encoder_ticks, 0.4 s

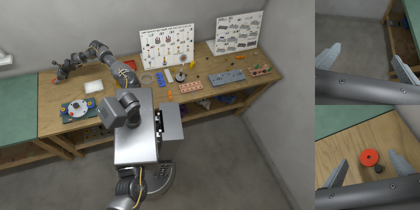R joints 76 61 -116 60 -3 5 -79, 679 -617 53, 76 2 -64, 3 -100 0, 85. L joints 134 56 -120 104 -56 -11 -45, 651 418 409, 76 0 -65, 0 -100 0, 108. Torso joints 747. Base. Camera 4 315 1244, -8 -47 -88, -100 8 4
2913,2738,728,2735,2017,2102,1153,85,3568,2689,679,3229,1411,1918,1533,108,747,0,0,2048

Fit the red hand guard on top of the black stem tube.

2852,2659,736,2548,2071,2267,1134,64,3568,2690,679,3230,1410,1918,1534,108,747,0,0,2048
